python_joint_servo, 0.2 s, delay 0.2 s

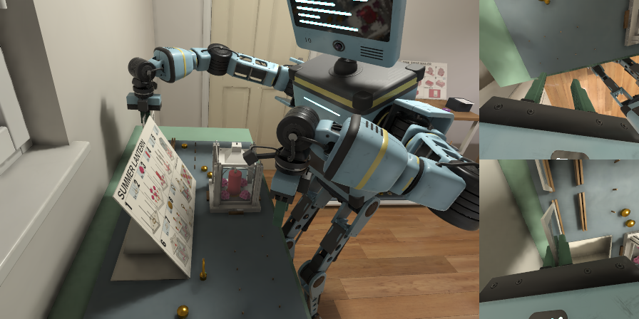R joints 125 33 -115 53 -70 85 -53, 635 -357 1046, 1 0 -100, -93 37 -1, 2. L joints 119 52 -85 102 98 -101 2, 483 280 1093, 0 0 -100, -76 -65 0, 47. Torso joints 461. Base. Camera 827 648 1514, -45 -73 -51, -88 47 8
right.servo_j([2.187, 0.583, -2.001, 0.919, -1.225, 1.487, -0.916])
right.gripper.move(0.002)
left.servo_j([2.070, 0.902, -1.477, 1.776, 1.711, -1.763, 0.035])
left.gripper.move(0.047)
torso.move(0.461)
base.move(0.000, 0.000, 0.000)

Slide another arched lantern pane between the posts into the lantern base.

right.servo_j([2.362, 0.646, -1.961, 1.116, -1.209, 1.626, -0.779])
right.gripper.move(0.000)
left.servo_j([2.070, 0.902, -1.477, 1.777, 1.711, -1.763, 0.036])
